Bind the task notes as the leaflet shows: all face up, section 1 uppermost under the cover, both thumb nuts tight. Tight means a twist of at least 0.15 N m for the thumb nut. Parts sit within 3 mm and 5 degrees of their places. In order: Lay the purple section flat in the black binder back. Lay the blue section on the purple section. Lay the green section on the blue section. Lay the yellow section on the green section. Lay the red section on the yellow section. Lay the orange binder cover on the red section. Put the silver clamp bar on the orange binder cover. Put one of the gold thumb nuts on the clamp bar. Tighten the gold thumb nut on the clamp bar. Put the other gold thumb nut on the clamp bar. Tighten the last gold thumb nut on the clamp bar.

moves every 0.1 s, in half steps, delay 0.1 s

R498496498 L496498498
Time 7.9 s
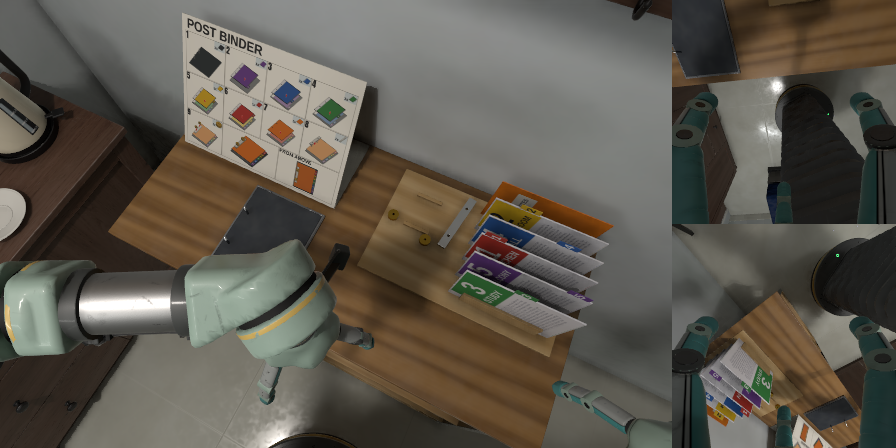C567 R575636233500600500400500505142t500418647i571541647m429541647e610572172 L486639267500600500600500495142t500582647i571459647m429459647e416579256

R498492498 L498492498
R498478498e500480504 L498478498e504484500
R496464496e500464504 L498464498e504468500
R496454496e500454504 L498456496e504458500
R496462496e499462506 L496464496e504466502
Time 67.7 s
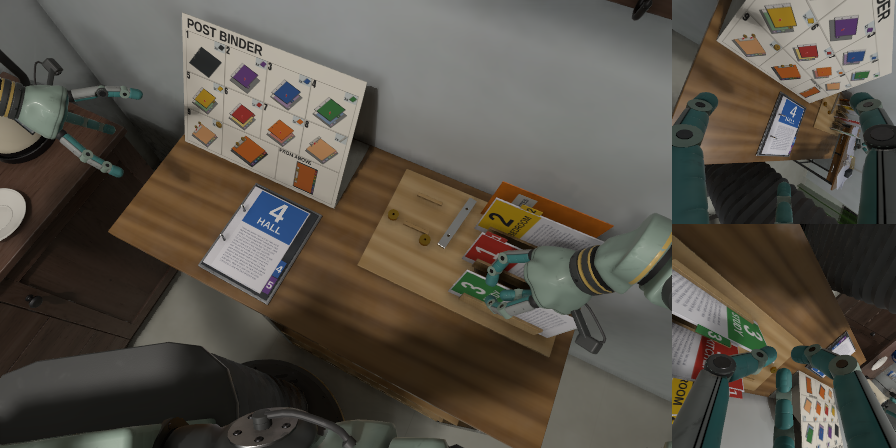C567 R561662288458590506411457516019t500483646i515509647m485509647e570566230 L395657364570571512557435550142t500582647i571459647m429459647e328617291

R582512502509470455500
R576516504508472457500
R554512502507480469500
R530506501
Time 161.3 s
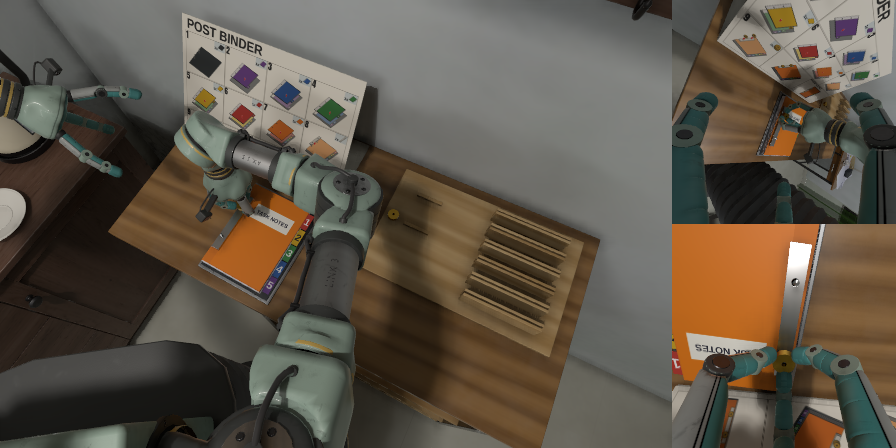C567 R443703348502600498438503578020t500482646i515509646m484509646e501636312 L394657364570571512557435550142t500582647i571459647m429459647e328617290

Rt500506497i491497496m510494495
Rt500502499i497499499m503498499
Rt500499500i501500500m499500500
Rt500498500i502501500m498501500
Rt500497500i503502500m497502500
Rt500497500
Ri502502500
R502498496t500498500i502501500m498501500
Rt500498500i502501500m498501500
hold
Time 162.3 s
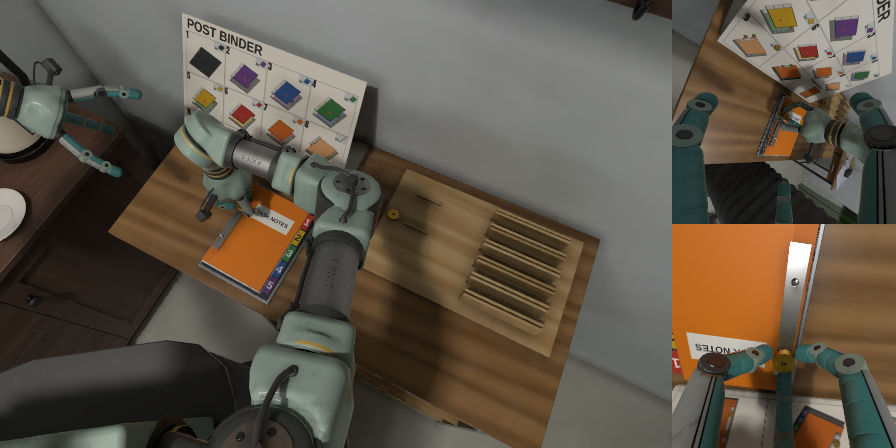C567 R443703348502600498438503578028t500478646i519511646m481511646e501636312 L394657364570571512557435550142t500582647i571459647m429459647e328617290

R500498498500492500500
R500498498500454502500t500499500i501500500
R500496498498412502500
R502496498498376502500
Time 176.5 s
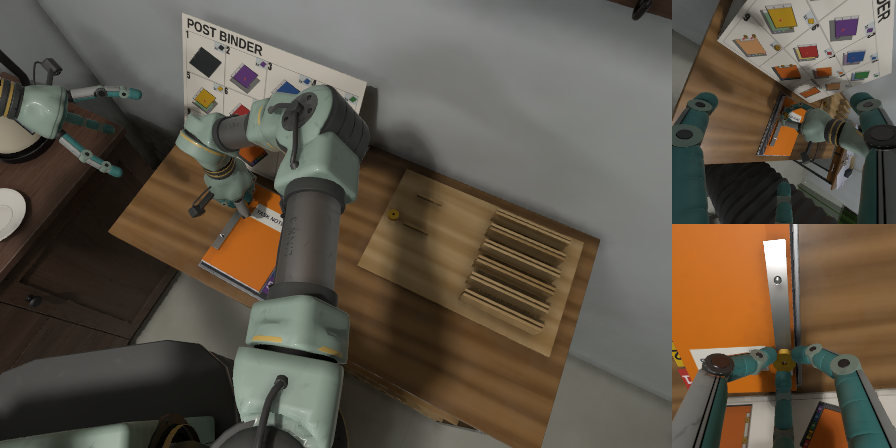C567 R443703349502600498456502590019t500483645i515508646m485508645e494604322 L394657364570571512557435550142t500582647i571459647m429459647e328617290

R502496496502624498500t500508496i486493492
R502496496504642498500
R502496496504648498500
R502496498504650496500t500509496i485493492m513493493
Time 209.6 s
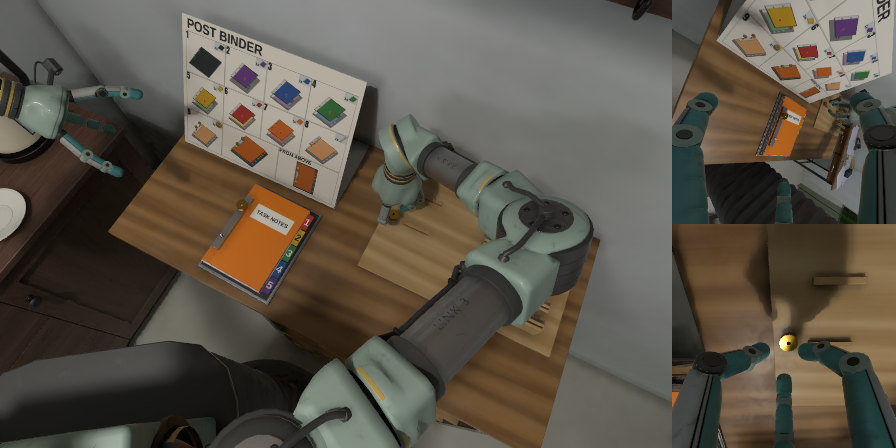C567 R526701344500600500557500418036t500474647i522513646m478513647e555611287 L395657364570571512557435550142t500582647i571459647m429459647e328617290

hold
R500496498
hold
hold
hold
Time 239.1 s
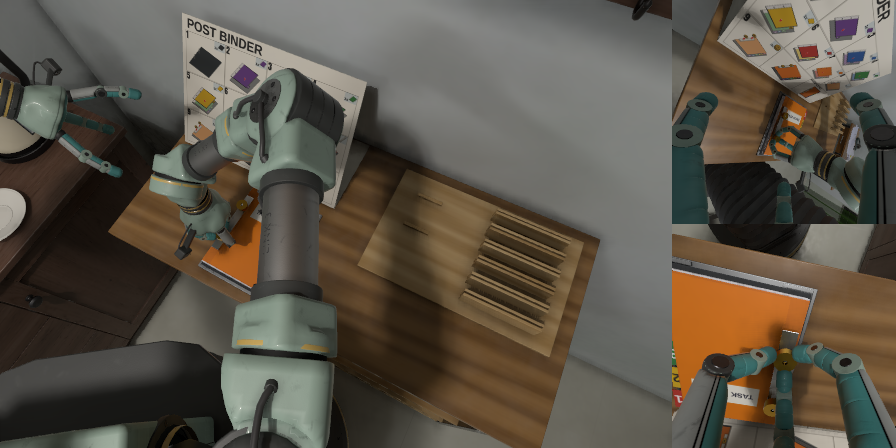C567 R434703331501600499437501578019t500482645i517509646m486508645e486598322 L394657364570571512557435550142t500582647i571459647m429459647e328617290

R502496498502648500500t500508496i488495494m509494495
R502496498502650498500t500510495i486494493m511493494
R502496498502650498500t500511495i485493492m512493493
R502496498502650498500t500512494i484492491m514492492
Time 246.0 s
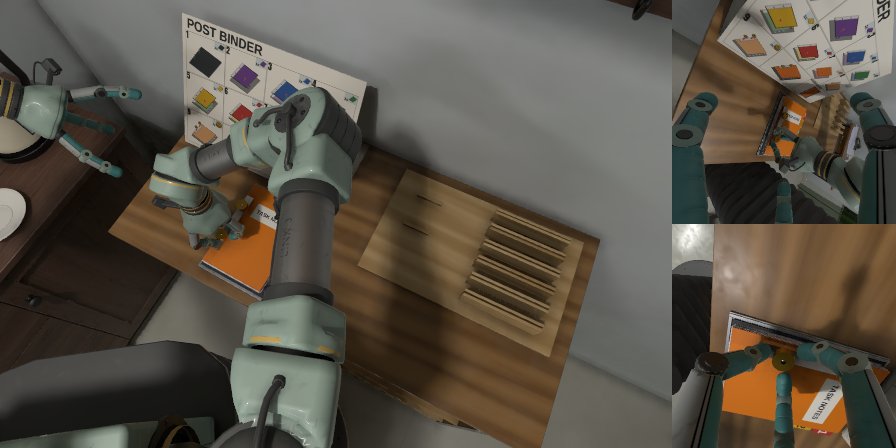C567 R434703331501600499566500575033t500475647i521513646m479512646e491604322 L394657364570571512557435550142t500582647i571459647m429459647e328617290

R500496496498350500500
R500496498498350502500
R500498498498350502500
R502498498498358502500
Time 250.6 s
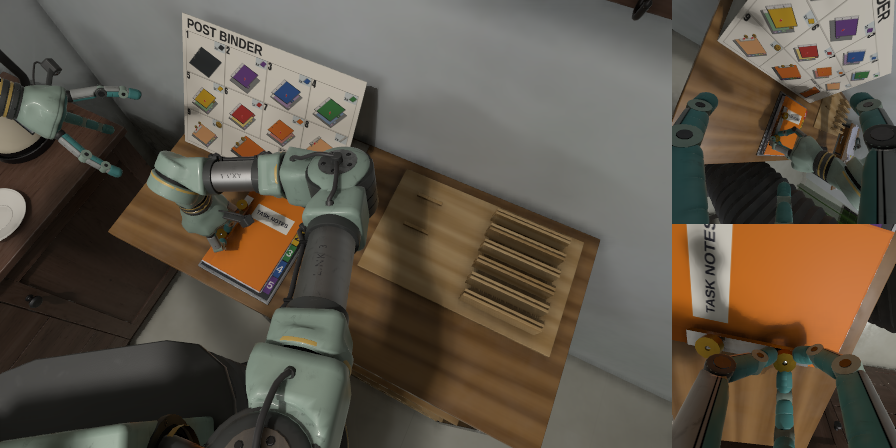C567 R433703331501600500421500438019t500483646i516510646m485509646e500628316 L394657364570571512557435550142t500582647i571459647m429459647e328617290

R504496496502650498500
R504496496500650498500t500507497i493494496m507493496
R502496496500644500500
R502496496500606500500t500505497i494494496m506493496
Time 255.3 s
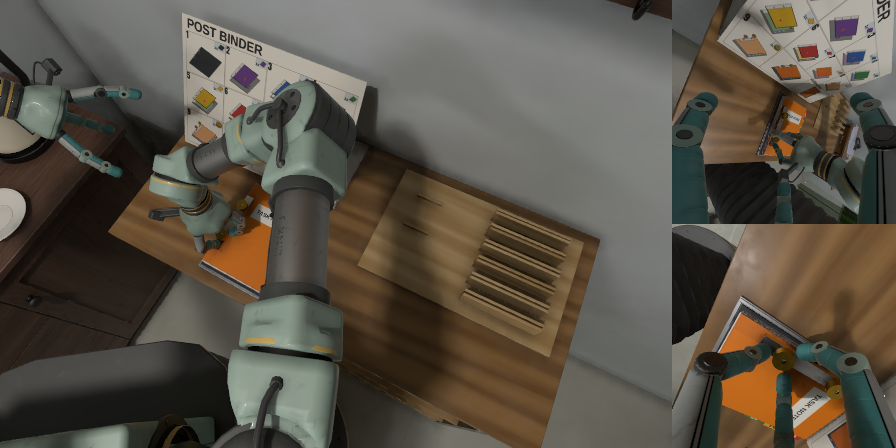C567 R434703331501600500531500595032t500476646i521512646m480512646e490603322 L394657364570571512557435550142t500582647i571459647m429459647e328617290

R502496496498350502500
R500496498498350500500
R500498496498358500500
R500498498500396500500
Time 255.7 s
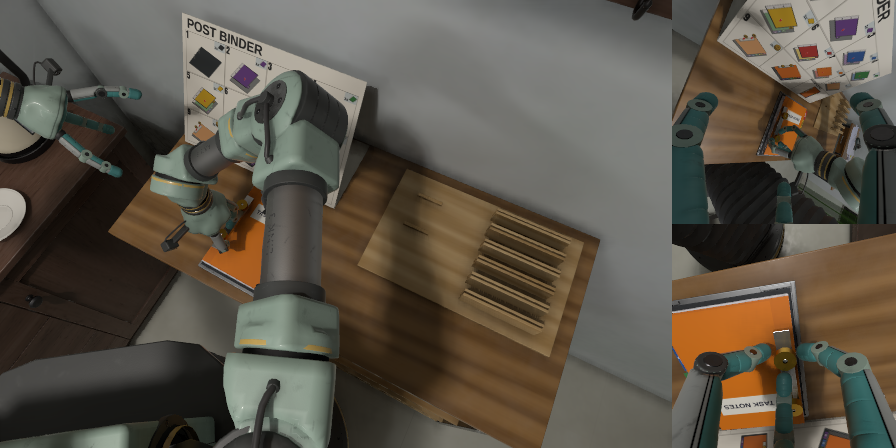C567 R434703331501600499452501588032t500476646i521512646m480512646e487599322 L394657364570571512557435550142t500582647i571459647m429459647e328617290

R502498498500440500500
R502498498500474500500
hold
hold
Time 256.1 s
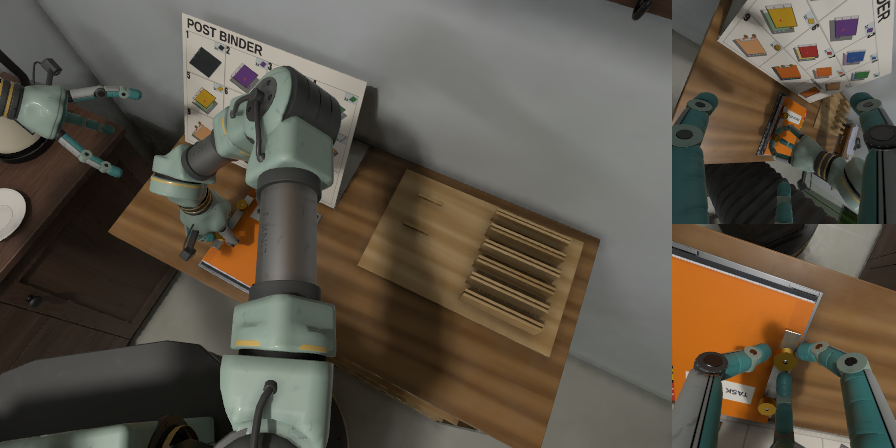C567 R434703331501600500425501566032t500476646i521512646m480512646e485597322 L394657364570571512557435550142t500582647i571459647m429459647e328617290

hold
Rt500503500i497498500m502498500
Rt500509500i496498500m503498500
Rt500504500
Rt500504500i496498500m503498500
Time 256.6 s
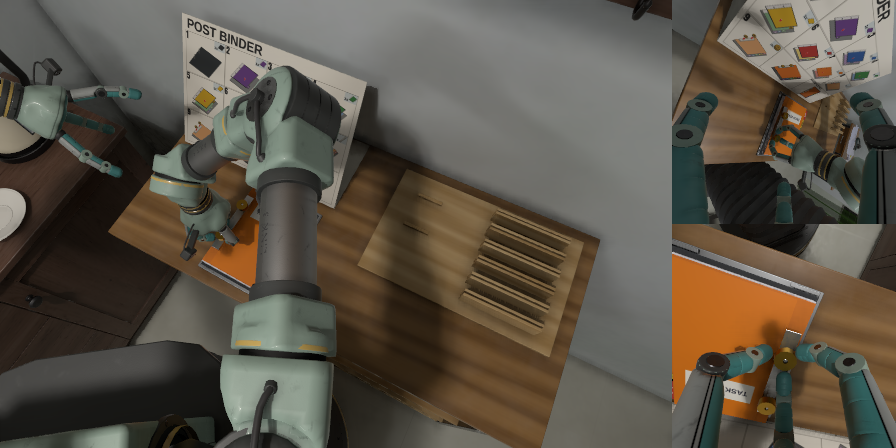C567 R434703331501600499424501565029t500477646i520511646m480511646e485597322 L394657364570571512557435550142t500582647i571459647m429459647e328617290

Rt500499500i498499500m503498500
Ri501500500m503498500
Rt500501500i499499499m500501500
R502500496t500507497i490494495m508496496
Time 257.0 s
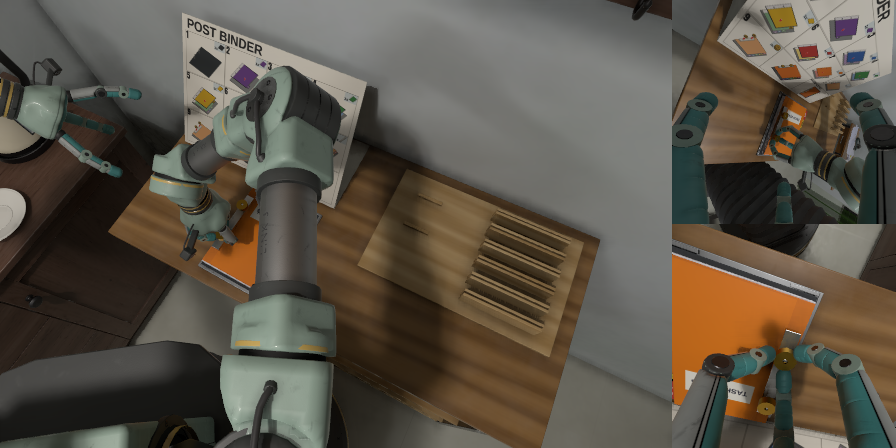C567 R434703331501600499424501565023t500481646i518510647m484509646e485597322 L394657364570571512557435550142t500582647i571459647m429459647e328617290

Rt500511496i485492493m512493494
Rt500511495i485492492m512493493
Rt500511494i484490491m514492492
Rt500513494i482489490m516492491
R502498498500508500500t500512494m515492491
R502498498500546500500
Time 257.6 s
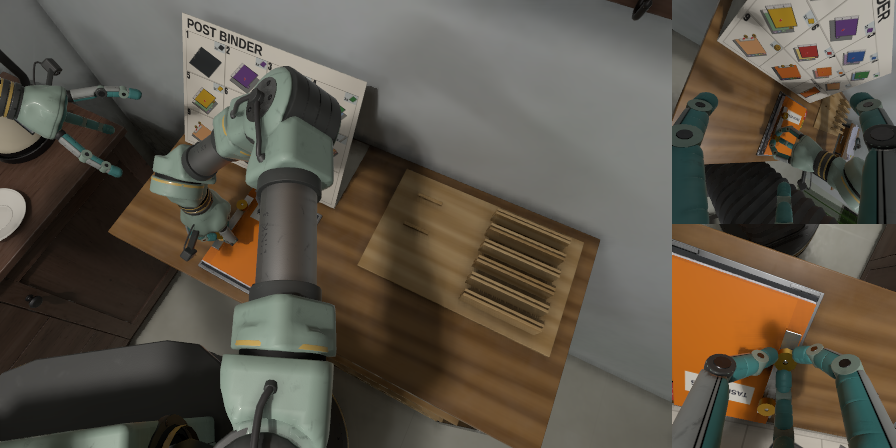C567 R434703331501600499424501565018t500484645i516509646m486508645e485597322 L394657364570571512557435550142t500582647i571459647m429459647e328617290

R500498498502590500500e516526500 Le508500503
R500498496502626500500e524542498
R500498498502644500500
R502498498502652500500t500514493i480488488m517492490
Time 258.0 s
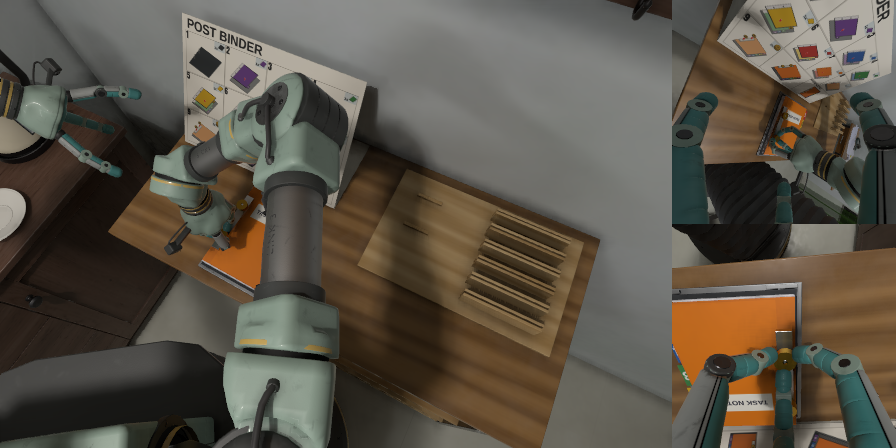C567 R434703331501600499452501588018t500484645i516509646m486508645e487600322 L394657364570571512557435550142t500582647i571459647m429459647e328617290

R502498498502654498500t500516492i478487486m519490488
R502498498502654498500t500518490i475486484m521489486
R502498500502654498500m521489487
R502498500502654500500
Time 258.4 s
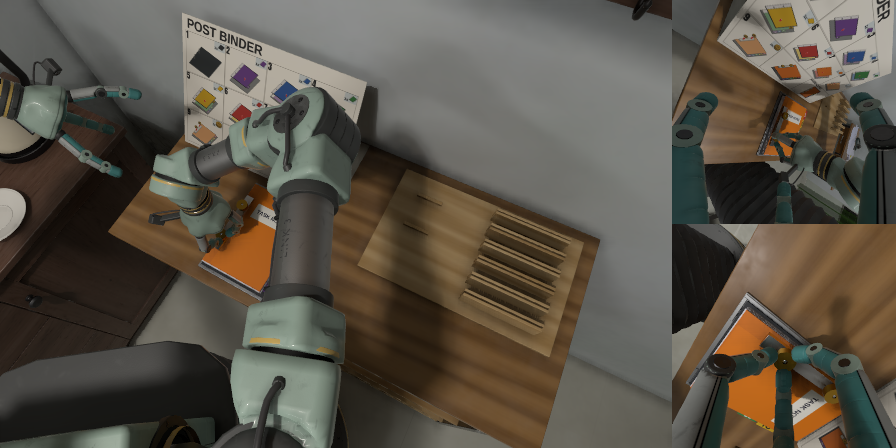C567 R434703331501600499532500595017t500484645i516509646m487507645e491605322 L394657364570571512557435550142t500582647i571459647m429459647e328618290

R502498500502654500500m521490487
R502498500502654498500
R502498500502654498500
R504498500502654498500
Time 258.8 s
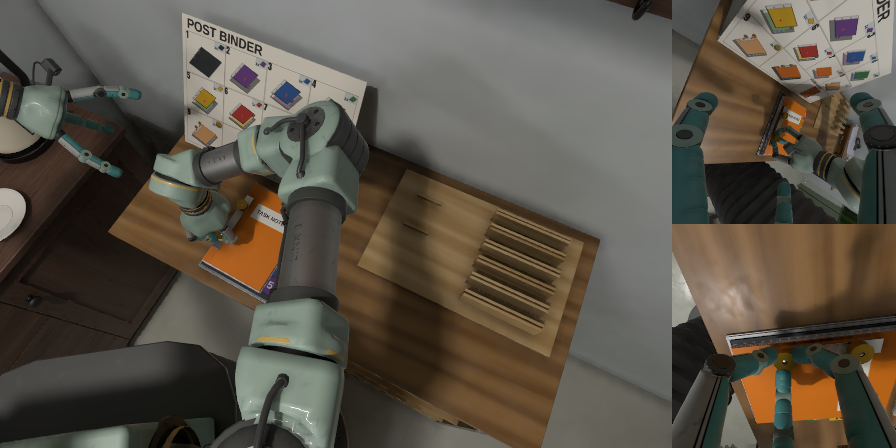C567 R433703331501600499595500531017t500484645i516509646m486507645e494610321 L394657364570571512557435550142t500582647i571459647m429459647e328618290

R504498500502654498500
R506498501502654498500
R506498501502656498500
R506498501502656498500
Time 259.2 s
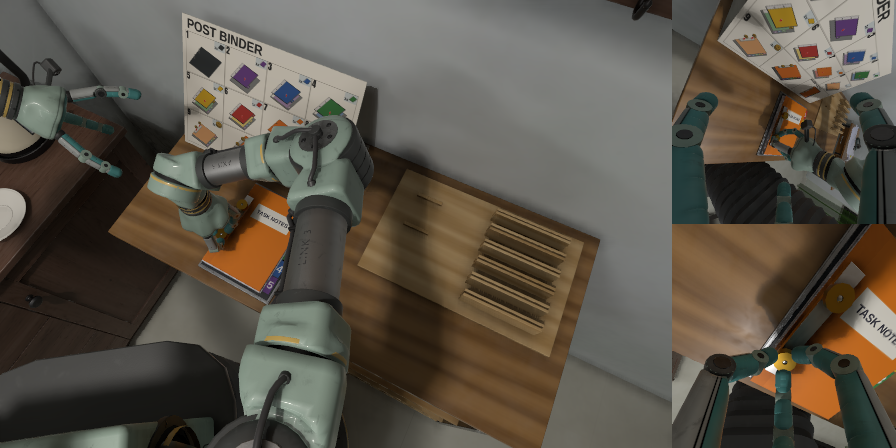C567 R433703331501600499587499451017t500484645i515509646m486507645e497616320 L394657364570571512557435550142t500582647i571459647m429459647e328618290

R506498499502656498500
R506498499502654498500
R506496499502654498500
R506498499502654498500
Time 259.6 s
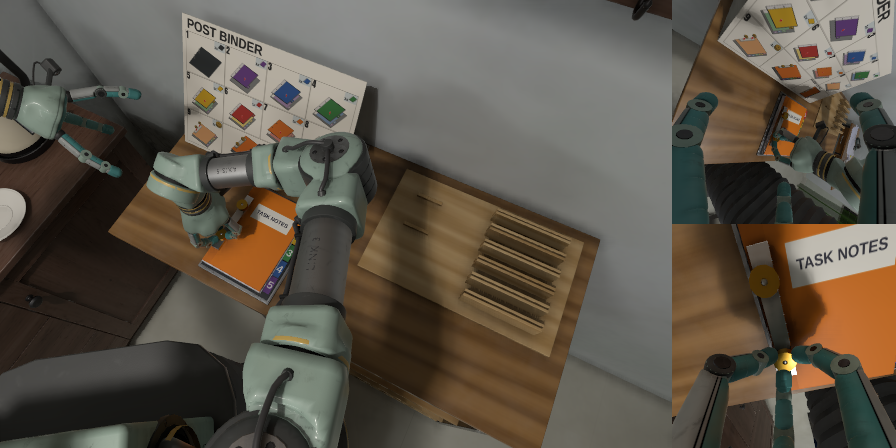C567 R433703331501600500522499403017t500484645i516509646m486508645e499622318 L394657364570571512557435550142t500582647i571459647m429459647e328618290

R506498497502648500500
R506498497500610500500
R506496497500564500500
hold
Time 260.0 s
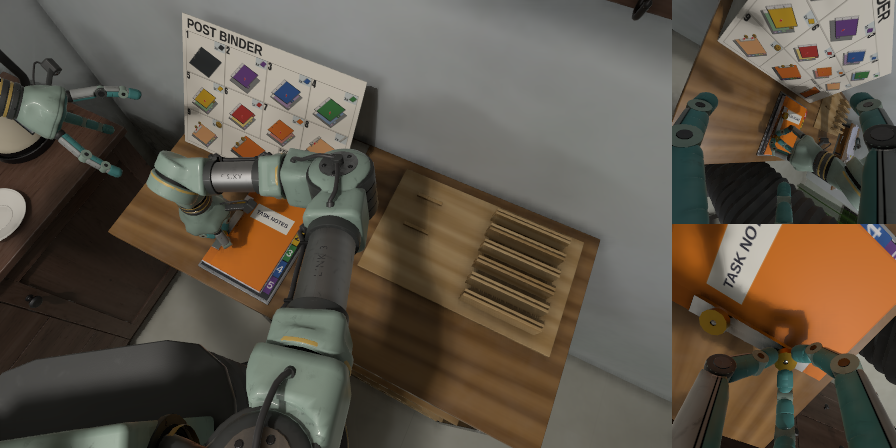C567 R433703331501600500452500412017t500484645i517508646m487509645e500629316 L394657364570571512557435550142t500582647i571459647m429459647e328618290

hold
Rt500517491i474488484m519488487
hold
R507498495500506500500
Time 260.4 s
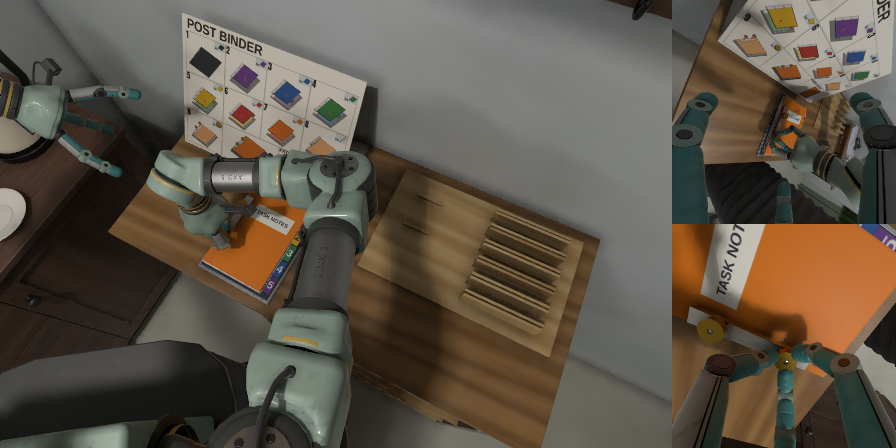C567 R433703331501600500446500416017t500484645i517508646m487509645e500630315 L394657364570571512557435550142t500582647i571459647m429459647e328618290

R507498495500542500500
R507498495500576500500
R507498495500574500500i474488484m519487488
R505498494500550498500
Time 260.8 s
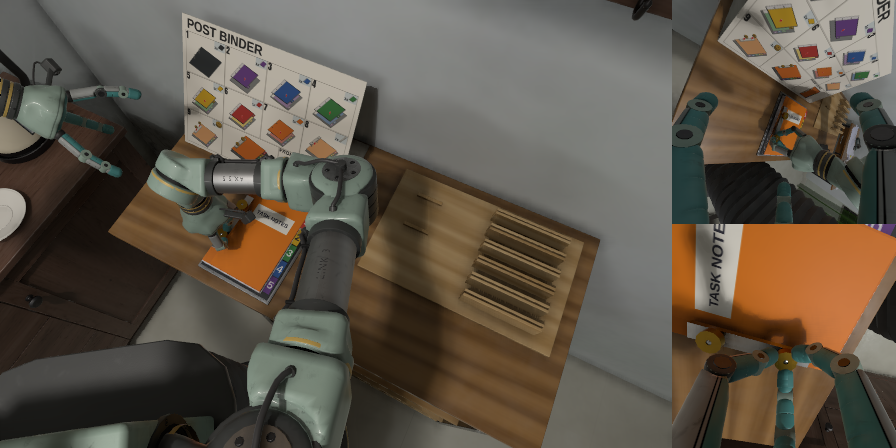C567 R433703331501600500429500430017t500484645i517508646m487509645e500631315 L394657364570571512557435550142t500582647i571459647m429459647e328618290

hold
hold
hold
Rt500516492i474489484m518486488
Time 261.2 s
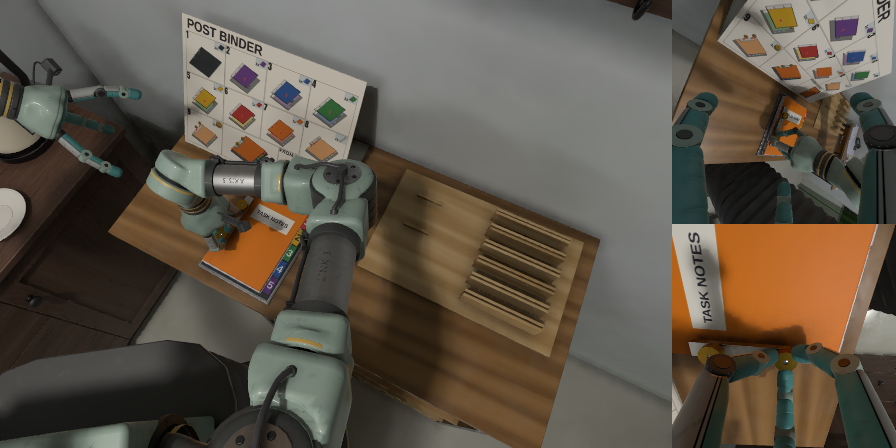C567 R433703331501600500419501442017t500484645i517508646m487509645e500633314 L394657364570571512557435550142t500582647i571459647m429459647e328618290

R505496494500506500500
R505496494500542500500
R505498494500576500500
R505498494500574500500
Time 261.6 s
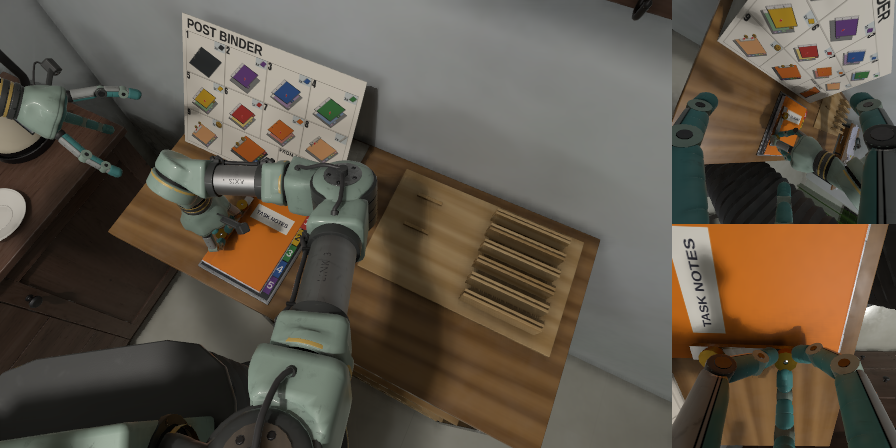C567 R433703331501600500416501446017t500484645i516509646m487509645e500633314 L394657364570571512557435550142t500582647i571459647m429459647e328618290

R505498494500550500500t500515492i475490485m517487489
hold
hold
hold
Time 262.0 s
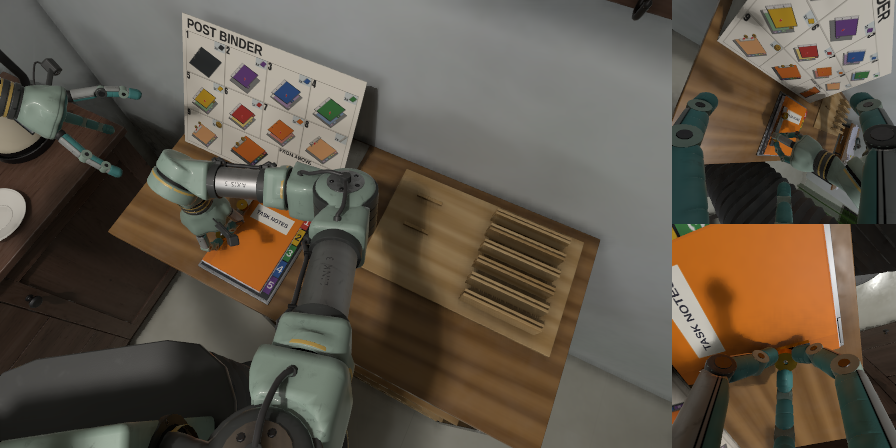C567 R434703331501600500403501475017t500484645i516509646m487509645e501636313 L394657364570571512557435550142t500582647i571459647m429459647e328618290

hold
R503498494500542500500
R503498494500578500500
R503498494500578500500
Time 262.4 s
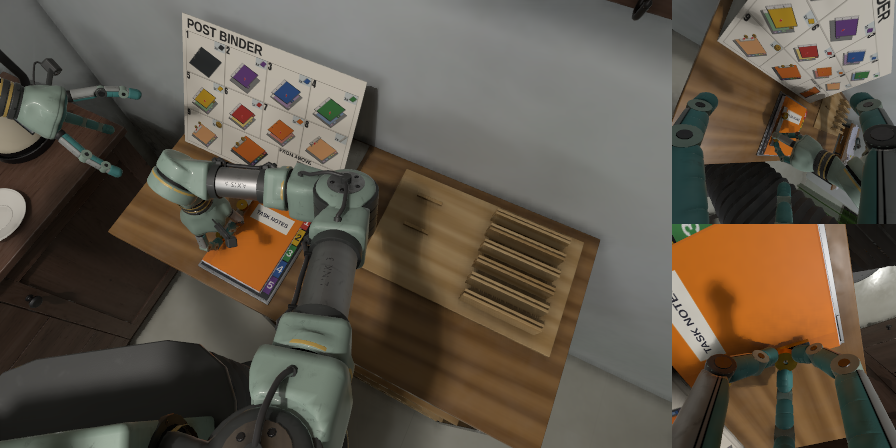C567 R434703331501600500402501479017t500484645i516509646m487509645e501637312 L394657364570571512557435550142t500582647i571459647m429459647e328618290

hold
R500496496500522500500
Ri474491485m516486489
hold
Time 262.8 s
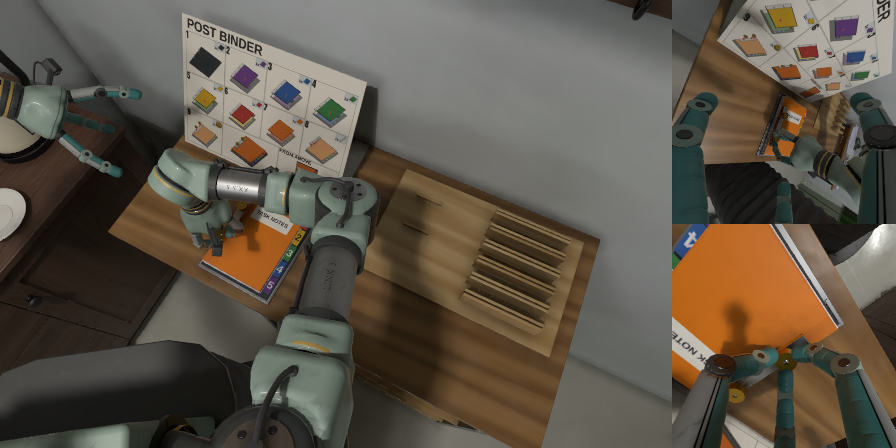C567 R434703331501600499401501513018t500484645i517508646m487509645e501640311 L394657364570571512557435550142t500582647i571459647m429459647e328618290

hold
R500498496500544500500
R500498496502578500500t501515492i473492484m515485489
R500498496502580500500
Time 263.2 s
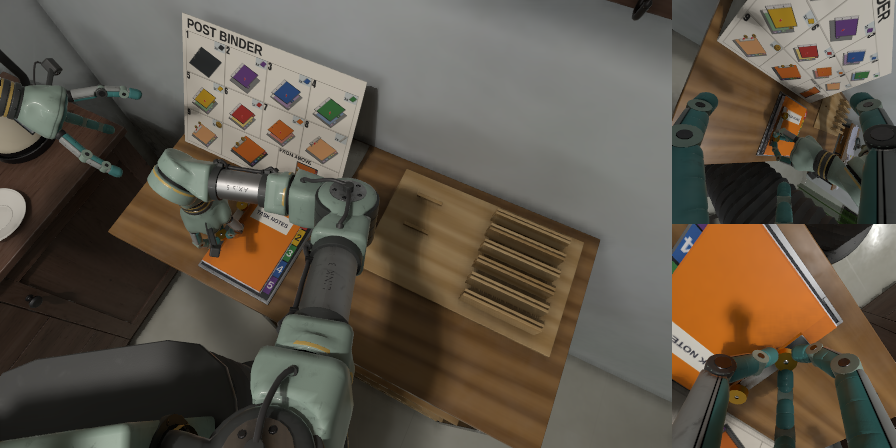C567 R434703331501600499402501522018t500484645i517508646m487509645e501640311 L394657364570571512557435550142t500582647i571459647m429459647e328618290

hold
hold
hold
Rt501515492i473493484m515484489
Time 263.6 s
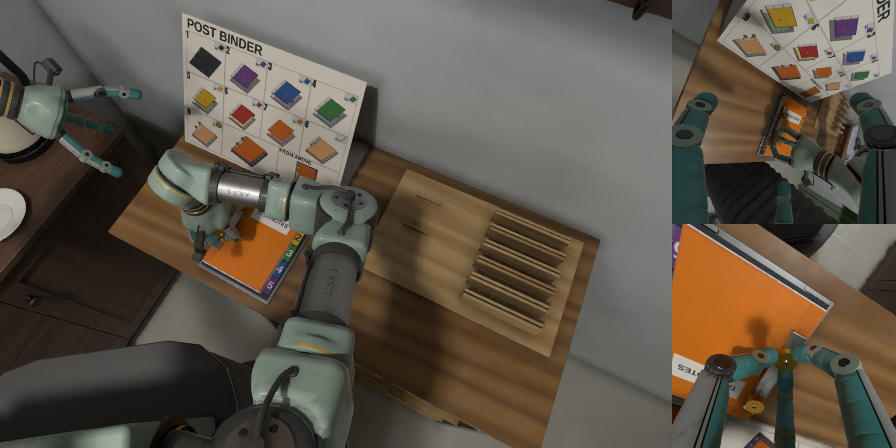C567 R434703331501600500412501548018t500484645i517508646m487509645e500643309 L394657364570571512557435550142t500582647i571459647m429459647e328618290

R500496498500502500500
Rt501512494i478495489m513489492
Rt500504498i492498497m504496497
Rt500499500i501500500m500501500
Rt500498500i502501500m499501500
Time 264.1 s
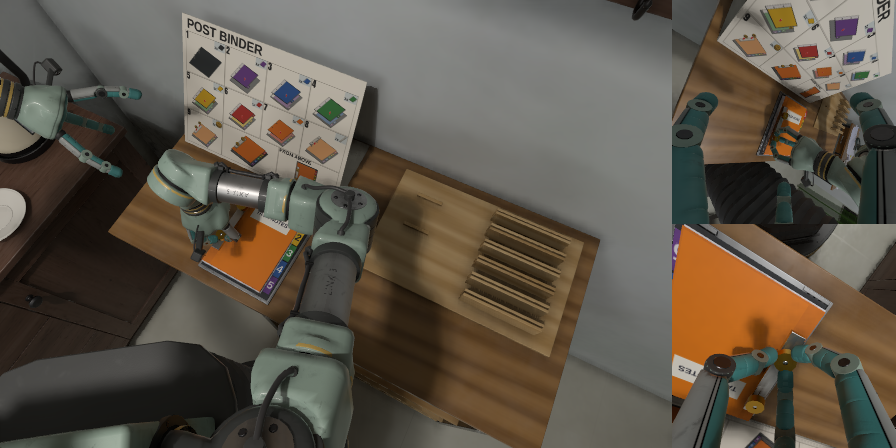C567 R434703331501600500413501549019t500483646i517508646m486510646e500643309 L394657364570571512557435550142t500582647i571459647m429459647e328618290

Rt500497500i503502500m498501500
Rt500497500i503503500m497501500
hold
Rt500497500i501502500m497501500
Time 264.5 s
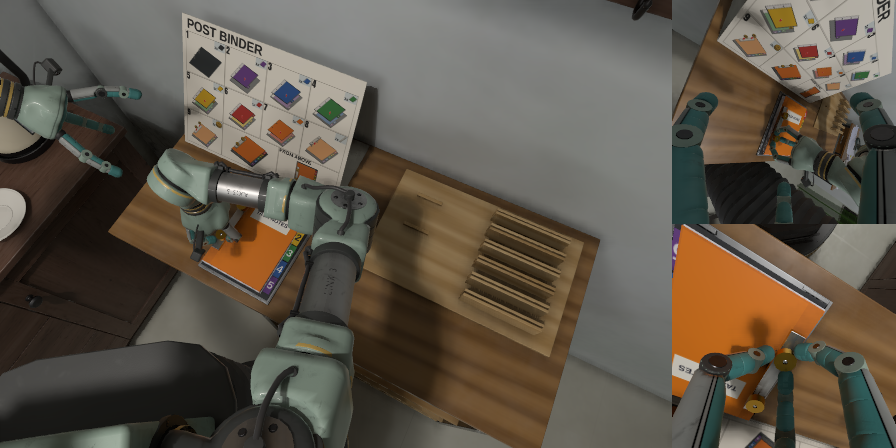C567 R434703331501600500413501549026t500479646i520510646m484512646e500643309 L394657364570571512557435550142t500582647i571459647m429459647e328618290

Rm497500500
Rt500498501m497500501
Rt500498501i500501501
Rm498500501
R502498498500492500500i500501500
R502498498500456500500
R502498498500414500500
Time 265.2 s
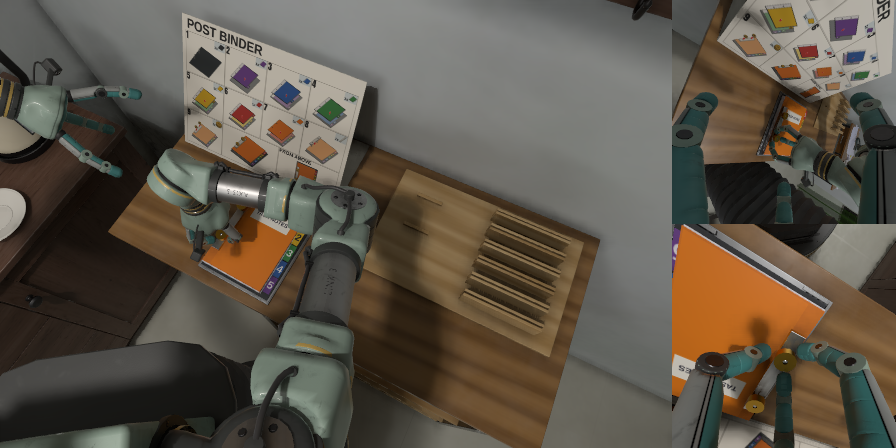C567 R434703331501600500413501549032t500476647i521512647m479512647e500643309 L394657364570571512557435550142t500582647i571459647m429459647e328618290

R500496498498380500500
R500496498498362500500
R500496498498358500500
R502496498498356500500
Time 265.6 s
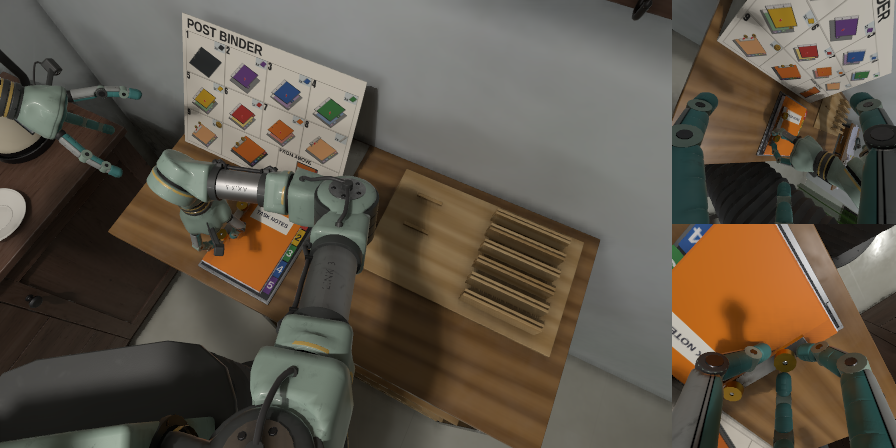C567 R434703331501600500400501498032t500476647i521512646m479512647e500638312 L394657364570571512557435550142t500582647i571459647m429459647e328618290

R502496498498354502500
R502496496498354502500
R502496496498354502500
R502496498498354502500
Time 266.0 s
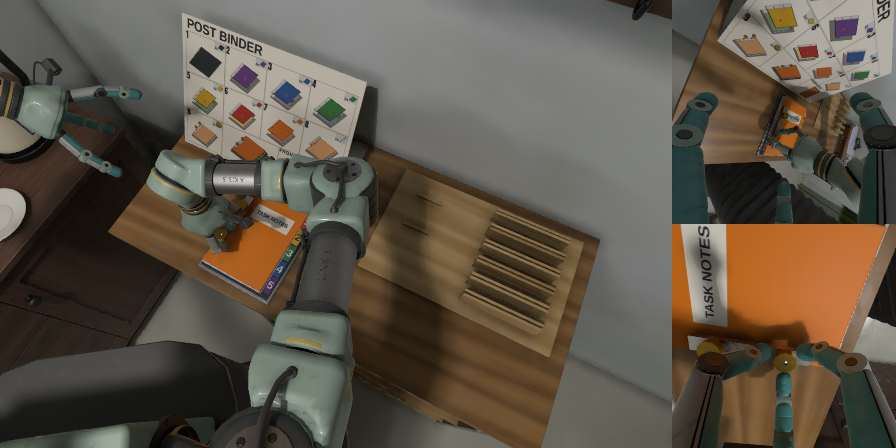C567 R434703331501600499431500428032t500476647i521512646m479512647e500631315 L394657364570571512557435550142t500582647i571459647m429459647e328618290

R502496498500354500500
R500498498500354500500
R500498498500354500500
R500496498498356500500
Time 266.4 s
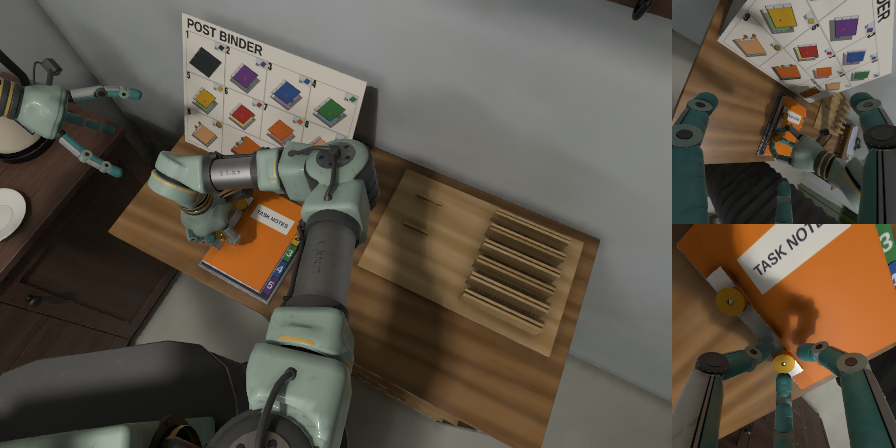C567 R434703331501600500503500400032t500476647i521512646m479512647e499624317 L394657364570571512557435550142t500582647i571459647m429459647e328618290

R502496498498356500500
R502496496498354502500
R502498496498354502500
R502498498498362502500
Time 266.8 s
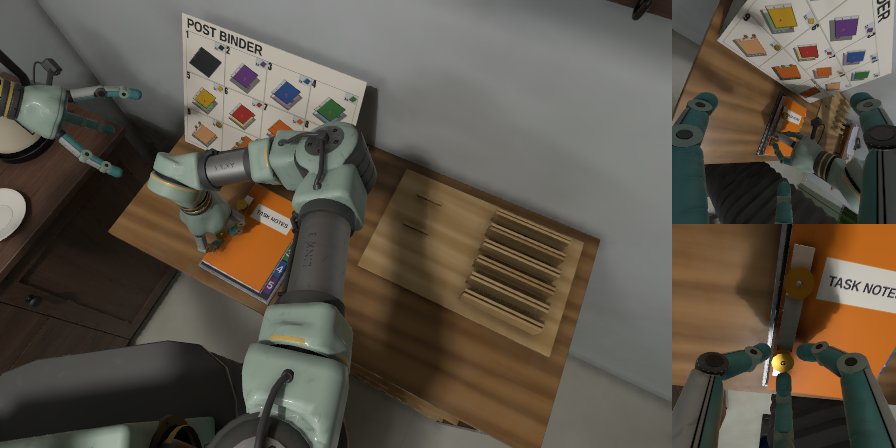C567 R434703331501600500573499431032t500476647i521512646m479512647e497618319 L394657364570571512557435550142t500582647i571459647m429459647e328618290

R500498498498398500500
hold
hold
R502496498500492500500
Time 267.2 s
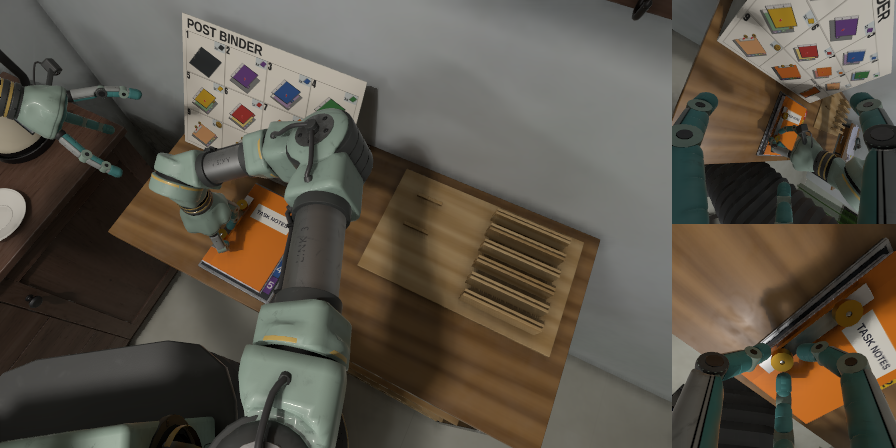C567 R434703331501600499599499486032t500476647i521512646m479512647e496613321 L394657364570571512557435550142t500582647i571459647m429459647e328618290

hold
hold
hold
Rt500505500i497498500m504498500
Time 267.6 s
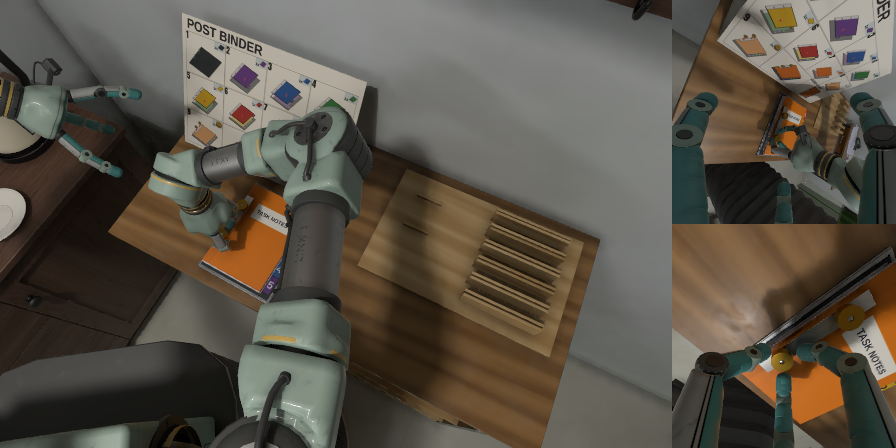C567 R434703331501600499599499490032t500476647i521512646m479512647e495613321 L394657364570571512557435550142t500582647i571459647m429459647e328618290

R500498496i496498500m505498500
Rt500506500i496498500m505498500
R500500496t500501500i496498500m505497500
Ri496498500
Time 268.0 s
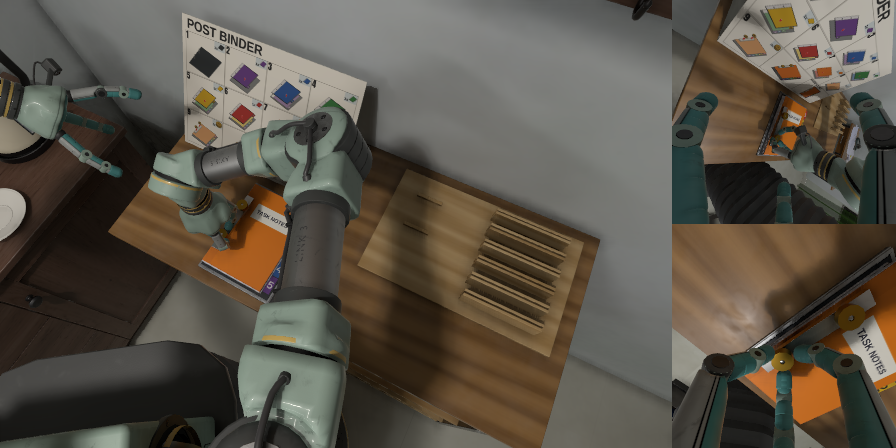C567 R434703331501600499599499489024t500480647i517510646m483510647e495613321 L394657364570571512557435550142t500582647i571459647m429459647e328618290

Rt500504498i497498499m504497498
Rt500510496i493495496m509495495
Rt500514494i488493493m513492492
Ri487492493m514491492
Ri488493493m513491492
R502498498500506500500m512491493
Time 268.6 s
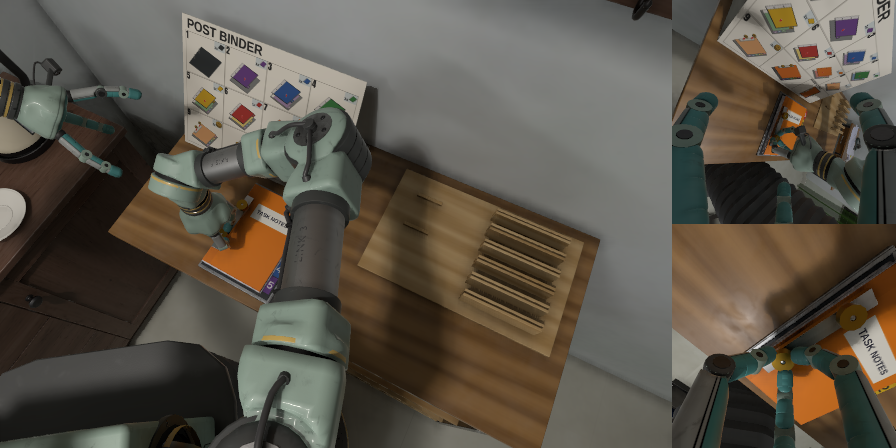C567 R434703331501600499599499489018t500482646i514509646m486509646e495613321 L394657364570571512557435550142t500582647i571459647m429459647e328618290

R502498498502542500500i489493494
R502498498502582500500
R502498498502616500500i488493493m512490492
R502498500502632500500t500514493i485493491m513487491
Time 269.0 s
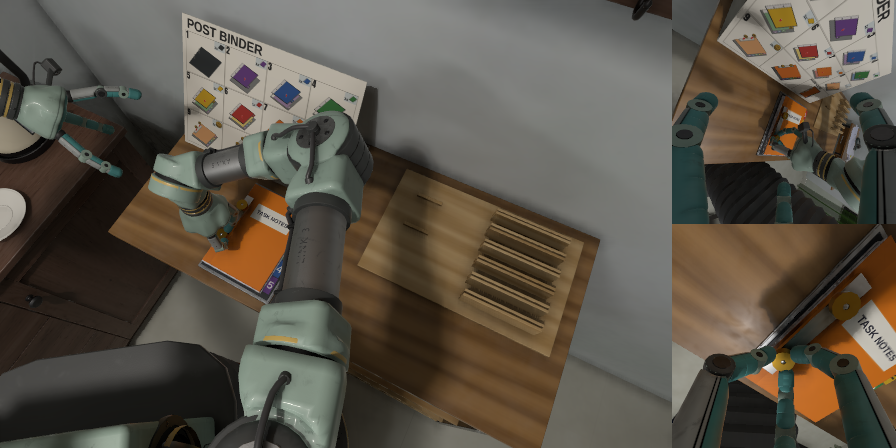C567 R433703331501600499594499466019t500482646i516507646m487511646e496614320 L394657364570571512557435550142t500582647i571459647m429459647e328618290

R504498500502638498500t500516492i480494489m513485490
R504498498502640500500t500515493i482497491m512485491
R502496498502640500500t500513494i483501493m509483491
R502496496502632500500t500515493i481503493m510478490
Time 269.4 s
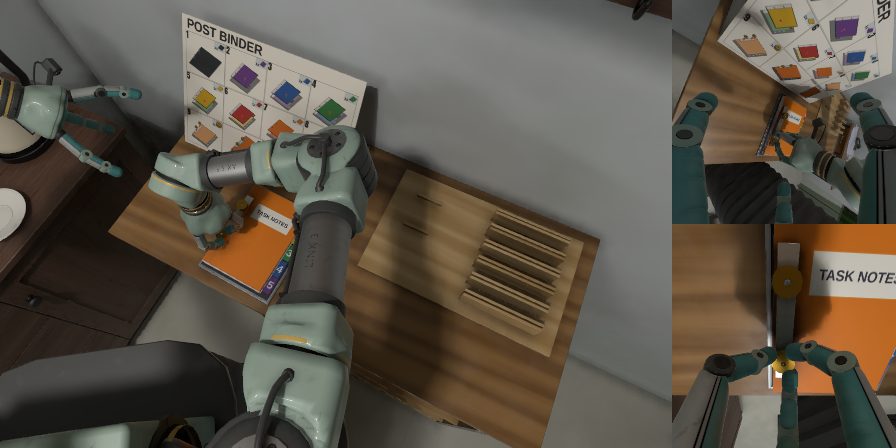C567 R433703331501600500547499412018t500483646i516501644m490514645e498620319 L394657364570571512557435550142t500582647i571459647m429459647e328618290

R502496496500598498500t500516492i478503491m511476488
Rt500517491i479504491m511473487
R496496500500524500500i484501493m510473488
Rt501516492i487502495m509472488
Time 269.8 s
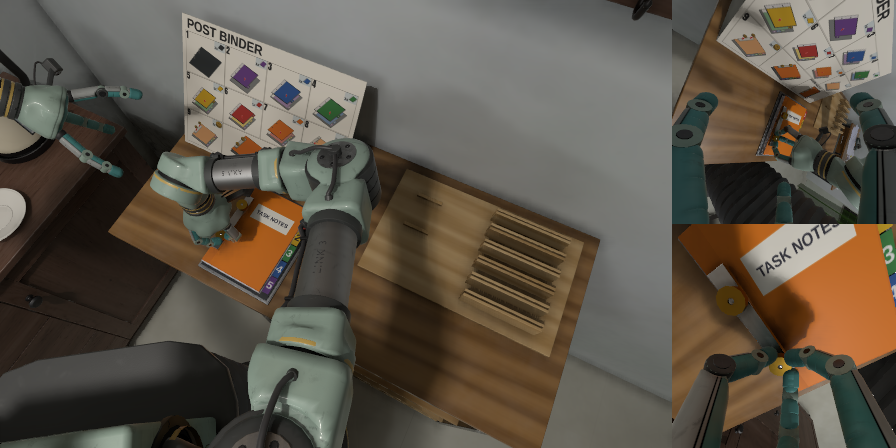C567 R435703331501600499499499400014t500483646i510504643m490515645e500624317 L395657364570571512557435550142t500582647i571459647m429459647e328618290

Rt501516492i487503495
Rt501516492i487504495
Rt501512495i493499497m509480492
Rt500504498i497501499m503494498
Rt500499500i501500500m499500500
Rt500498500i501502500m497501500
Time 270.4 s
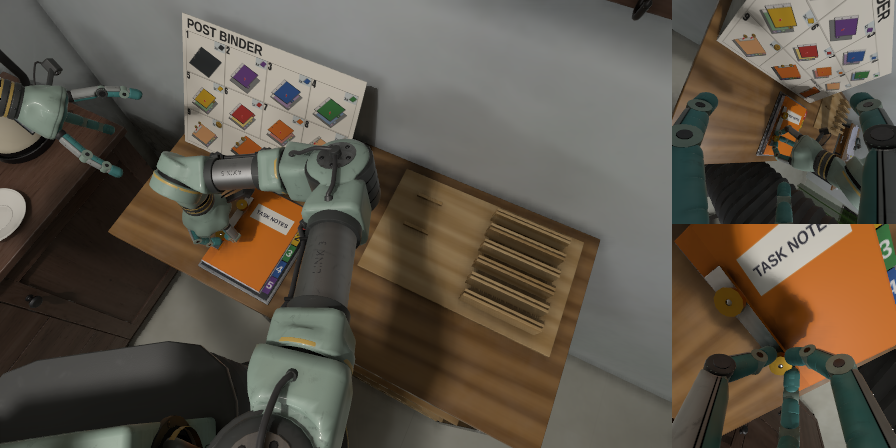C567 R434703331501600499496499400016t500482646i512503644m491516645e500625317 L394657364570571512557435550142t500582647i571459647m429459647e328618290

Rt500497500i501502500m496500500
Ri501502500
Rm497499500
hold
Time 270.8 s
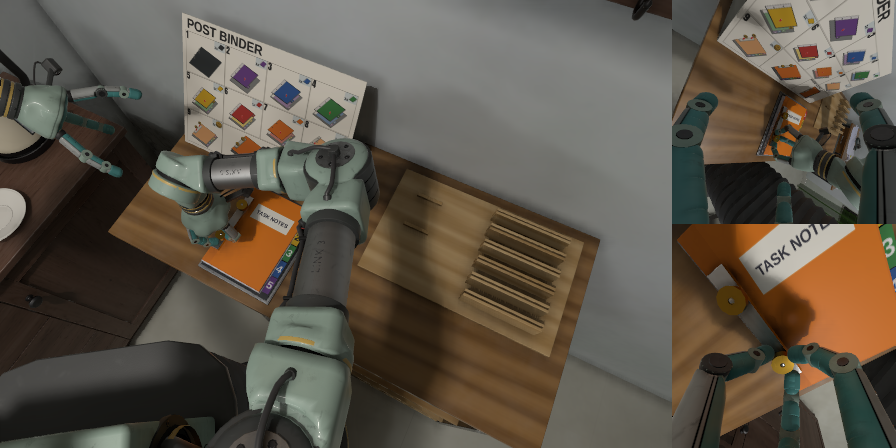C567 R434703331501600499496499400023t500479646i515505644m488518645e500625317 L394657364570571512557435550142t500582647i571459647m429459647e328618290

Ri498501499
hold
Ri498502499
Rm501500500
Ri497501499
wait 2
Rt500504500i504505503m499491501
R498498498
Rt500504501m495495501
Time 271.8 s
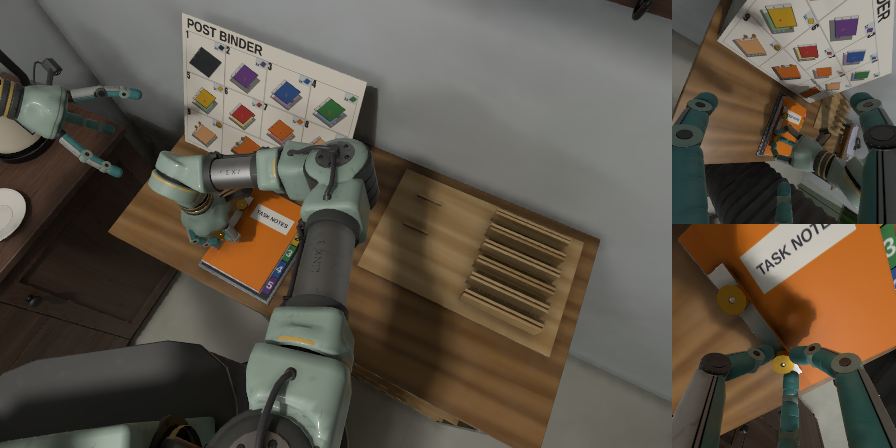C567 R434703331501600499497499400023t500480646i515507644m486516646e499625317 L394657364570571512557435550142t500582647i571459647m429459647e328618290

R498498498500506500500t500503499i497498499m504495498
R500498498500530500500t500508496i488493495m513492493
R500498496502554500500t500508495i488493494m514493493
R502498496502552500500t500509495m513494493
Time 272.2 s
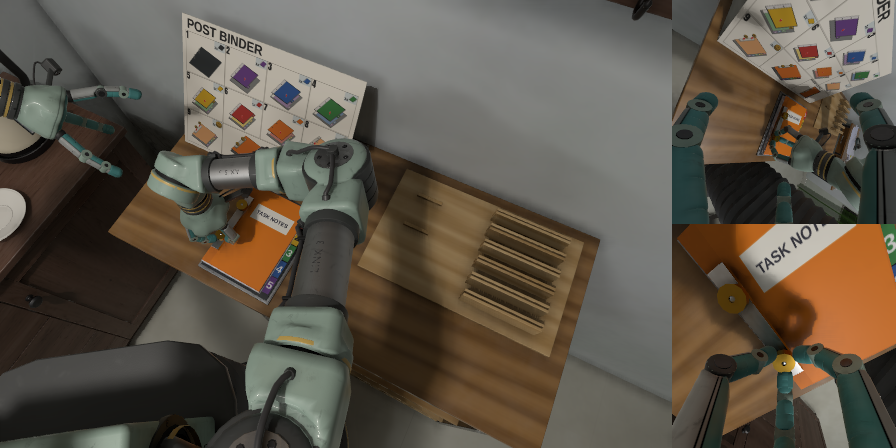C567 R433703331501600499493499400020t500483646i516509645m485510646e499625317 L394657364570571512557435550142t500582647i571459647m429459647e328618290

R502496496502536500500t500510495i487494494m514492492
R502496496500516500500t500513493i484494491m516489490
Rt500514493i481493490m517487489
R502496498t500516491i479492488m518485487
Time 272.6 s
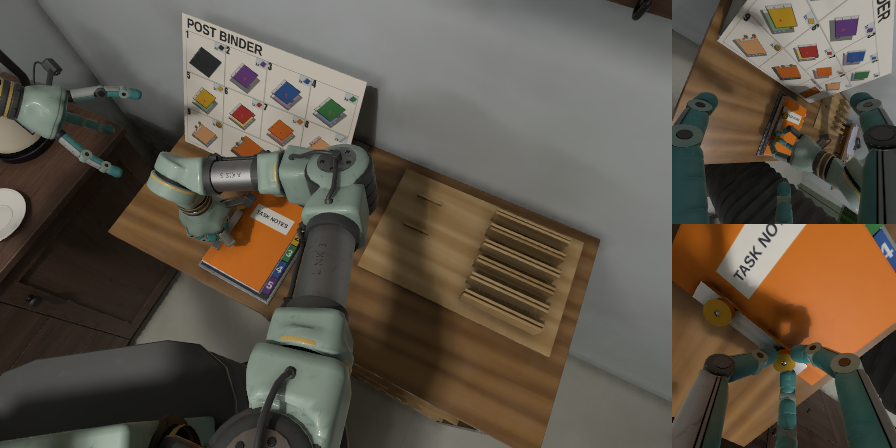C567 R433703331501600500471500404018t500483646i516507645m488512645e500627316 L394657364570571512557435550142t500582647i571459647m429459647e328618290

Rt500518490i476490486m520483485
R502496498500504500500t500519489i475490485m521482484
R502496498500528500500i475490484
R502496498500550500500
R502496498500550500500
